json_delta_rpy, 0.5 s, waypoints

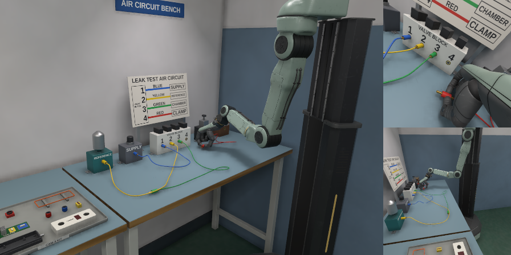R 330 -470 831, 10 9 -99, 66 -75 0, 0, tips 21 42 127, 25 67 130, 8 53 77, -14 50 69. Base. Camera 616 1113 1413, -13 -95 -28, -99 12 3

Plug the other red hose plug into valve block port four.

{"arm": {"position": {"x": 7.0, "y": 16.8, "z": 52.5}, "rotation": {"roll": 4.0, "pitch": 0.9, "yaw": -26.0}, "thumb": {"thumb_x": 5.6, "thumb_y": 27.5, "thumb_z": -16.6}, "index": {"index_x": 6.2, "index_y": -26.7, "index_z": -19.4}, "middle": {"middle_x": 0.0, "middle_y": 0.7, "middle_z": -1.2}, "ring": {"ring_x": 0.0, "ring_y": 2.0, "ring_z": -2.0}}}
